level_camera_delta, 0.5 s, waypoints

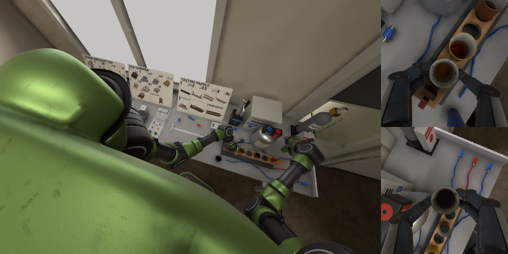R 614 766 241, 43 90 10, 23 1 -97, 40, tips 0 -28 145, 12 29 146, -12 28 146. L 320 908 279, 43 90 10, 22 0 -97, 41, tips 0 29 145, 12 -29 146, -12 -29 146. Base. Camera 990, 0 89 45, 100 0 0

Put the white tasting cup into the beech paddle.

R500500500500500500486t500509498i500493499m500493499 L499502500500500500508t500505500i500495500m500495500 B500500500
